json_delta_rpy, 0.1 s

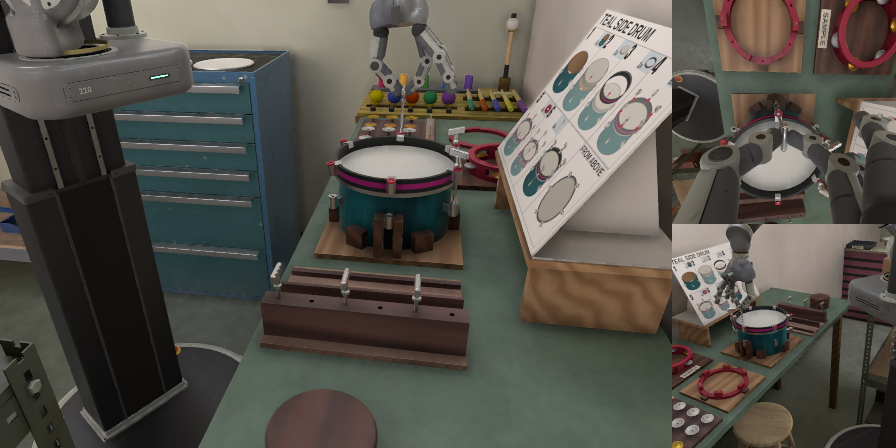R 384 497 246, 9 5 -99, 86 49 11, 2, tips 0 -13 175, 30 94 176, 0 12 177, -30 95 176. Base. Camera 954 -342 468, -59 65 -47, 75 66 -2

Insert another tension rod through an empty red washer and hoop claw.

{"arm": {"position": {"x": 0.1, "y": -0.4, "z": -7.6}, "grip": 0.00}}
